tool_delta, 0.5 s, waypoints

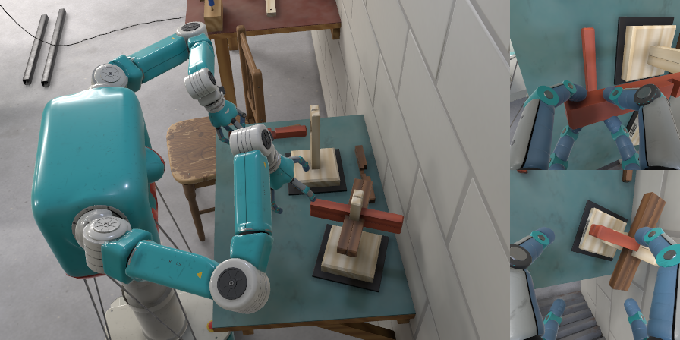R 13 943 795, 38 91 17, 73 -18 -66, 105, tips 0 -59 123, 59 0 124, 0 59 123, -59 0 123. L -135 1059 1112, 37 93 1, 64 -27 72, 30, tips 0 21 122, 21 0 122, 0 -23 122, -23 0 122. Base. Camera 1252, -6 74 67, 100 8 0

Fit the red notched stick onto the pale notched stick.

R500500500500500500501t500501500i500500500m500500500r500500500 L496506507499500500485t500473482i462498472m501539470r539498470 B500500500
